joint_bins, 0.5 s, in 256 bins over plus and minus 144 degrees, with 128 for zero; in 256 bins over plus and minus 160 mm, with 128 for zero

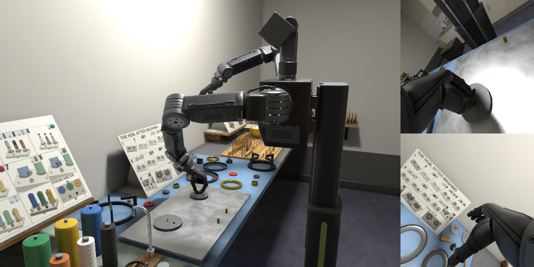R joints -9 131 9 121 96 -40 49, 480 -305 368, 0 0 -100, 100 0 0, 81, tips 13 -10 103, 18 89 104, 3 89 105, -11 90 102, -24 88 86. L joints 89 12 -134 83 -35 51 65, 390 29 37, 0 -1 -100, 86 50 0, 7, tips 14 -28 105, 19 -48 105, 4 -48 104, -8 -34 49, -18 -33 44. Torso joints 780. Base. Camera -53 1158 555, 35 -91 -21, -93 -36 0

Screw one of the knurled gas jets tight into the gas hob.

128 128 128 128 128 128 128 255 128 128 128 128 128 128 128 128 128 128 128 128 128 128 128 127 129 130 127 125 130 128 0 128 128 128 128 128 127 128 128 128 128 128 128 128 127 127 128 128 128 128
